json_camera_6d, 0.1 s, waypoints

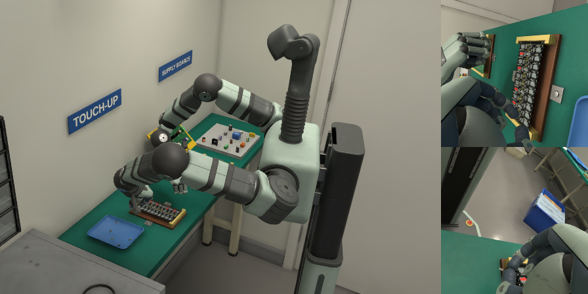R -135 160 1696, 9 82 57, 46 47 -75, 0, tips 14 32 91, 16 44 92, 6 36 57, -8 35 51. L -269 194 1581, -40 66 64, -69 25 -68, 4, tips 14 -27 90, 15 -52 92, 6 -36 62, -8 -34 55. Base. Camera 1049, 8 -87 -49
{"right": {"position": [-0.135, 0.160, 1.696], "rotation": [0.885, -0.324, 0.335, 0.458, 0.472, -0.753], "gripper": 0.000, "thumb": [0.014, 0.032, 0.091], "index": [0.016, 0.044, 0.092], "middle": [0.006, 0.036, 0.057], "ring": [-0.008, 0.035, 0.051]}, "left": {"position": [-0.269, 0.194, 1.581], "rotation": [0.608, 0.712, -0.352, -0.689, 0.252, -0.680], "gripper": 0.004, "thumb": [0.014, -0.027, 0.090], "index": [0.015, -0.052, 0.092], "middle": [0.006, -0.036, 0.062], "ring": [-0.008, -0.034, 0.055]}, "base": [0.000, 0.000, 0.000]}

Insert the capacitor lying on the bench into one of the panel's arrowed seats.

{"right": {"position": [-0.142, 0.165, 1.679], "rotation": [0.769, -0.230, 0.597, 0.631, 0.426, -0.648], "gripper": 0.000, "thumb": [0.015, 0.034, 0.089], "index": [0.016, 0.042, 0.090], "middle": [0.005, 0.036, 0.057], "ring": [-0.008, 0.035, 0.051]}, "left": {"position": [-0.270, 0.194, 1.581], "rotation": [0.608, 0.712, -0.352, -0.689, 0.251, -0.680], "gripper": 0.005, "thumb": [0.014, -0.027, 0.090], "index": [0.016, -0.051, 0.092], "middle": [0.006, -0.036, 0.062], "ring": [-0.008, -0.034, 0.055]}, "base": [0.000, 0.000, 0.000]}
